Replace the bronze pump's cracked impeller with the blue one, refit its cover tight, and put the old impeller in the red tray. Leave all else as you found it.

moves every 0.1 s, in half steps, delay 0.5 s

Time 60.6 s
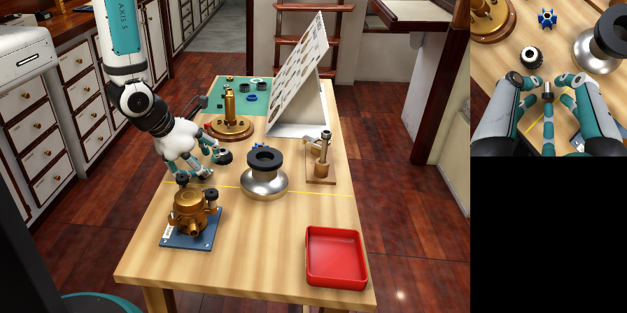C534 R476620424544584532481544412044t500470647i529491647m518524647r482524647l471491647e441465402

hold
hold
Rt500501500i499501500m499499500r501499500l501500500
Rt500505500i495502500m497496500r503496500l504501500
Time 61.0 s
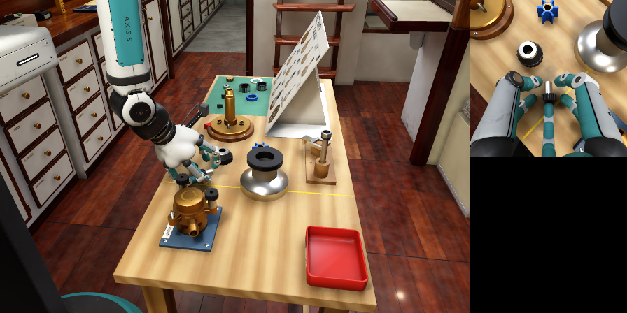C534 R476624424544584533481544412044t500470647i529491647m518524647r482524647l471491647e444470402

Rr503495500l505502500
Rt500505500i495502500m497496500r503495500l505502500
Rt500505500i494502500m497495500r503495500l505502500
Rt500505500i495502500m497496500r504495500l505502500
Rt500505500i494502500m497495500r504495500l505501500
Rt500505500i494502500m496495500r504495500l505502500
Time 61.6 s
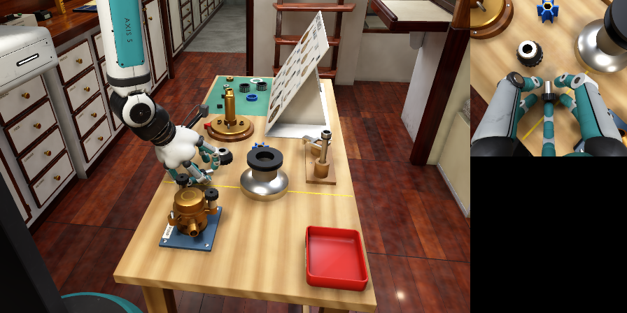C534 R476625424544584533481544412037t500473647i525492647m516521647r484522647l474491647e444470403

Rt500505500i494502500m496495500r504495500l505502500
Rt500505500i494502499m499499499r501499499l501500499
Rt500505500i494502499
Rt500505500i494502500r500500499l500501499
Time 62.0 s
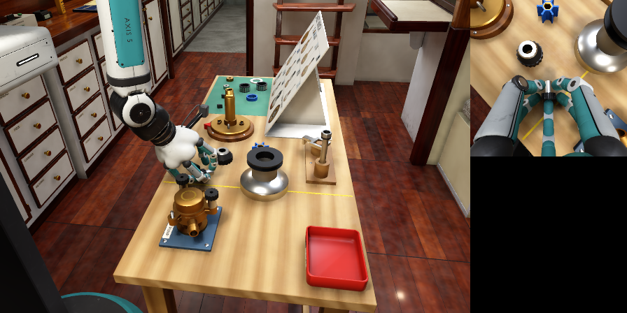C534 R476625424544584533481544412027t500479647i520494647m513517647r487517647l479493647e444470403

Rt500505500i495501500m499500499
Rt500502499i498500499m497498499r501498499l503501499
Rt500504497i493502495m495494497r505494496l508503496
Rt500505496i492502494m494493496r506492495l509503495
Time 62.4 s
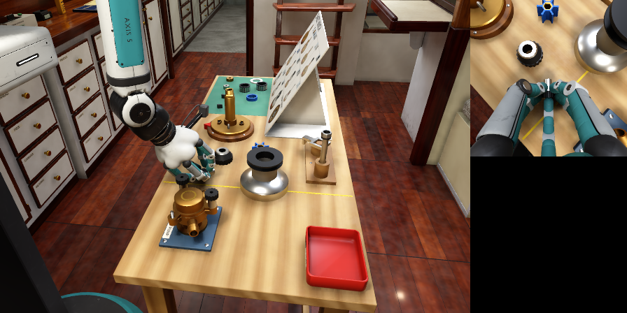C534 R476624424544584533481544412018t500485647i514496647m512515648r490514647l481493648e444470403

Rm495494496l507503496
Rt500502498i495500497m497497498r504495497l503502498
Rt500502499l503502499
hold
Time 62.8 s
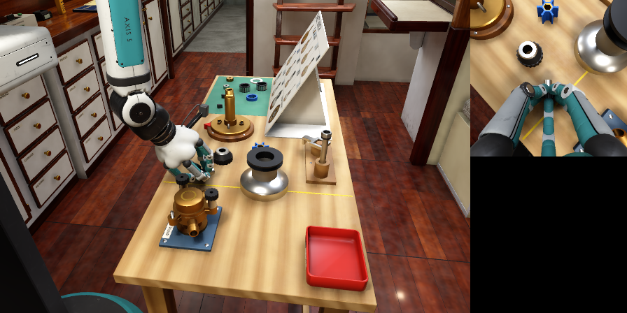C534 R476624424544584533481544412016t500488647i511497647m511515647r490514647l481493647e444470403

hold
R497490499
R497482499
R497474499r502497498
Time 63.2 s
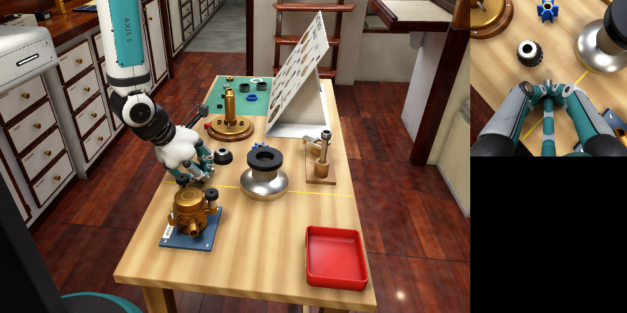C534 R476624424544584533481544412014t500488646i510497646m510513646r490513646l483494646e444470403

R497468499i497500498l503502498
R497462499
R497460499
R497466499
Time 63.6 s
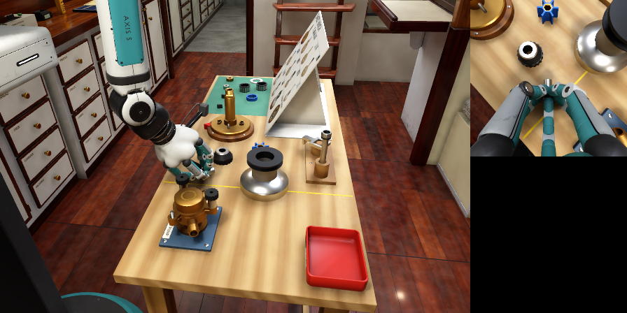C534 R476623424544584533481544412012t500489646i509498645m510513646r492512645l483494646e444470402

R499474498
R497486499
hold
hold
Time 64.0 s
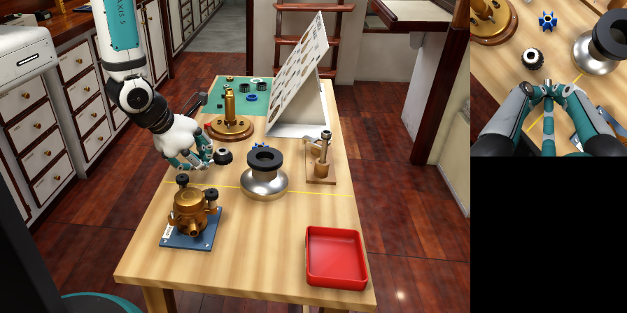C534 R476615424544584533481544412011t500489646i509498645m510512646r492511645l484493646e439461401

hold
hold
hold
hold
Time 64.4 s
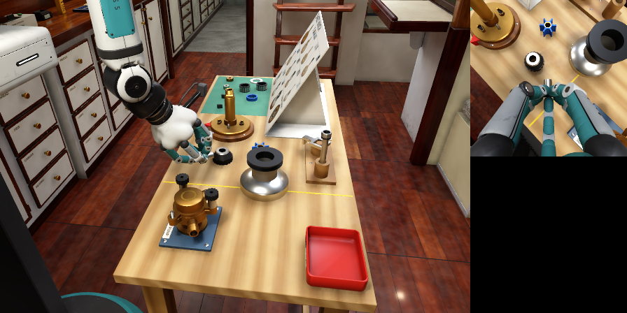C534 R476612424544584533481544412011t500489646i509498645m510512646r492511645l484493646e436458401

R497494499480482490500
R498492501462466479500
R497490503454462475500i496500499m497497498
R496490501452450475500t500502499i496500498r502497498l504503498
R497486499454434479500t500503498i495501497m496496497r503496497l505503497
R497480497454424479500i494501497
R497476497453422477500r503496498
R497476499452424473500
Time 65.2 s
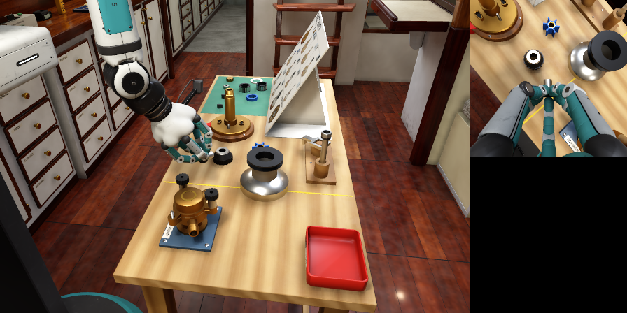C534 R476611424547584526496532405011t500489646i509498645m510512646r492511645l484493646e435457404

R497474499452424469500
R495474497454426466500
R495474497453428463500
R493474498449428464500i495500497
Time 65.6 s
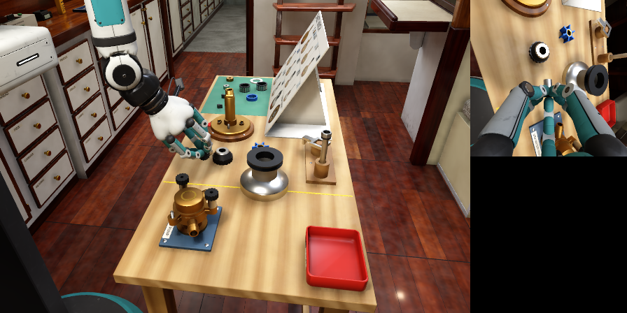C534 R476609424551583520543495410010t500490645i509498645m510512646r492511645l484493646e432455407

R493476498444430469500
R493480498442430476500
R493484498441430485500
R493486498439430488500
